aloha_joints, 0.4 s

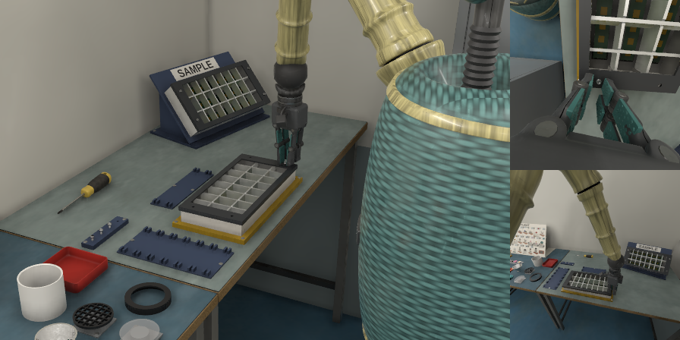R joints 147 19 -47 125 29 -22 40, 412 -628 72, -2 -3 -100, 90 -43 0, 18. Torso joints 593. Base. Camera 185 1008 790, 17 -89 -42, -98 -20 2
[2.565, 0.323, -0.814, 2.178, 0.514, -0.379, 0.691, 0.16, 0.593, 0.000, 0.000, 0.000]

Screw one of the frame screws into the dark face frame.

[2.681, 0.436, -0.753, 2.168, 0.084, -0.319, 0.139, 0.16, 0.593, 0.000, 0.000, 0.000]
